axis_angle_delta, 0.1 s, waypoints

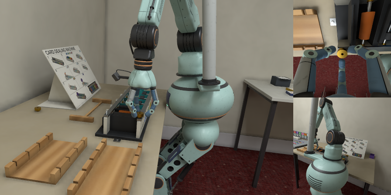R 151 420 106, 0 0 -100, -54 -84 0, 36, tips 0 -26 146, 22 13 146, -22 13 147. Base. Camera 61 1135 368, 9 -96 -28, -99 -12 7

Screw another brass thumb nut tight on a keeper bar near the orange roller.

position: 0.0 0.0 -0.1; rotation: 0.00 0.00 1.00 7.5; gripper: 3.5; thumb: 0.0 0.1 0.0; index: 0.0 0.0 0.0; middle: 0.0 0.0 0.0
base: 0.0 0.0 0.0
